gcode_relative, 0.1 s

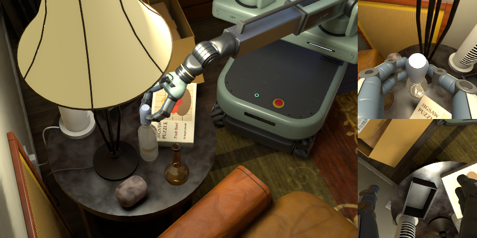R 521 -422 789, 0 0 -100, 0 100 0, 126, tips 0 -75 146, 12 74 147, -12 74 147. L 822 -213 828, 69 -44 -57, -56 -83 -3, 28, tips 0 22 145, 12 -23 146, -12 -22 146. Camera 1704 341 2279, -51 -26 -82, -44 90 -1

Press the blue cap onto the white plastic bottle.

T2 G91 G1 X-0.1 Y0.0 Z-2.2 A-0.3 B0.7 C0.0 S12.9
